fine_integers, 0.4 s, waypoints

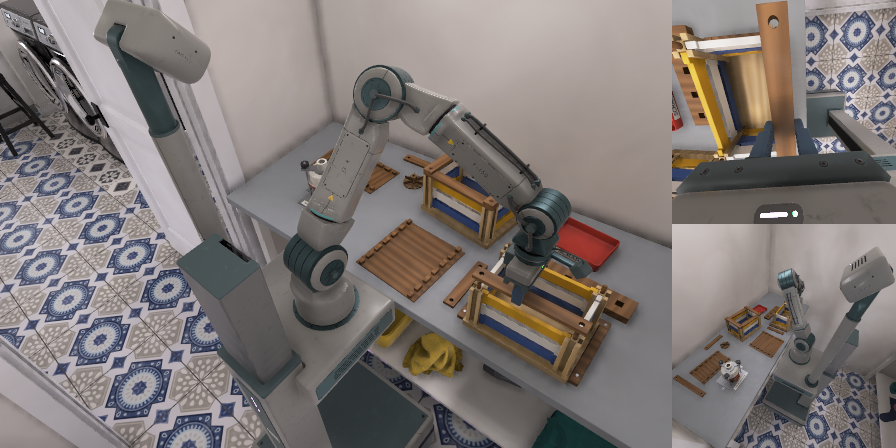R 277 -376 192, 0 1 -100, -100 -1 0, 29. Base. Camera -327 -549 975, 47 55 -69, 67 -73 -13
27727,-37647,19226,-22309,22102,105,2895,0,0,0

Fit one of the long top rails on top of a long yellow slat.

27635,-37568,18848,-22334,22097,74,0,-20,2,-2
